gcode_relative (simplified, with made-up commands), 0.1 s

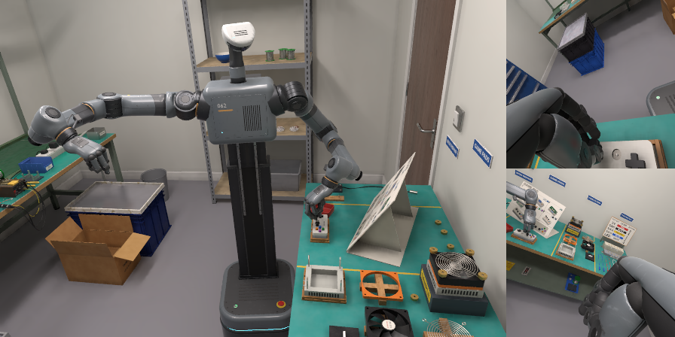R 501 -418 435, -12 15 -98, 43 90 8, 0, tips 24 44 80, 24 48 124, 6 44 75, -13 40 67. L 284 280 86, -2 7 -100, -35 93 7, 8, tips 17 -34 123, 25 -59 124, 6 -59 124, -14 -43 57. Base. Camera 1527 119 910, -90 -5 -44, -2 100 -8

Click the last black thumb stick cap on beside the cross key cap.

T2 G91 G1 X-5.1 Y1.6 Z-1.4 A2.3 B0.9 C0.3 S0.0
